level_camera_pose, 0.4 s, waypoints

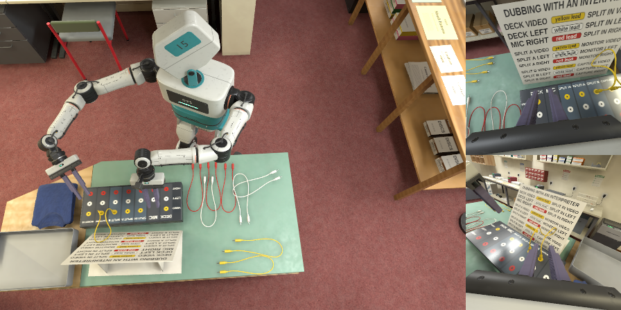R -615 1307 331, 49 49 -72, -83 0 -56, 26. L -313 1315 292, 1 87 -49, -100 -1 -4, 26. Base. Camera 1507, 2 93 37, 100 -2 0
R346827333549549428417500444026 L422829323501587451400499496026 B500500500

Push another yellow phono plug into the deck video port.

L447829319511596476409500458026
